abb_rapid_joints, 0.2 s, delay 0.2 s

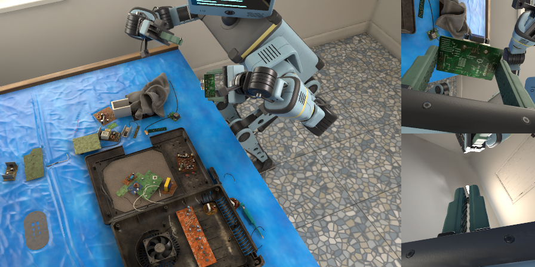R joints 137 -11 -52 53 -31 56 -103, 511 232 365, -41 90 17, -69 -18 -70, 5. L joints 17 98 68 93 141 -87 27, 463 399 291, 40 -74 -54, -22 -65 73, 72. Torso joints 157. Camera 898 1287 1188, -27 -60 -75, -92 40 1
T_ROB_R: MoveAbsJ [137.1,-10.5,-52.0,52.7,-31.0,55.5,-102.8], vmax, fine, tool0;
T_ROB_R: g_MoveTo 5.4;
T_ROB_L: MoveAbsJ [17.4,98.1,68.1,92.5,141.2,-87.0,26.6], vmax, fine, tool0;
T_ROB_L: g_MoveTo 71.8;
Set_torso [156.6];

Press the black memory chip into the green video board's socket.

T_ROB_R: MoveAbsJ [136.5,-10.5,-53.2,53.4,-28.6,55.1,-94.0], vmax, fine, tool0;
T_ROB_R: g_MoveTo 4.7;
T_ROB_L: MoveAbsJ [17.4,100.3,69.3,97.3,152.0,-69.4,28.8], vmax, fine, tool0;
T_ROB_L: g_MoveTo 61.8;
